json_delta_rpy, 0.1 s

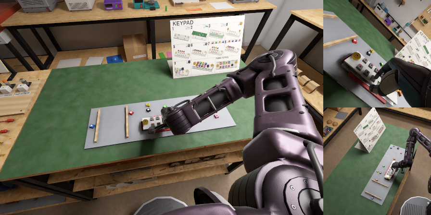R 399 -173 54, 3 0 -100, 97 -24 3, 9, tips 13 24 105, 13 53 104, 6 37 62, -8 34 56, -18 33 50. Base. Head -24 52. Camera 117 -32 561, 57 -25 -78, -40 -92 0

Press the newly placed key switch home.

{"arm": {"position": {"x": -0.3, "y": 0.2, "z": 4.7}, "grip": 0.16, "thumb": {"thumb_x": 0.3, "thumb_y": -1.3, "thumb_z": 0.0}, "index": {"index_x": 0.0, "index_y": 1.9, "index_z": 0.0}}}
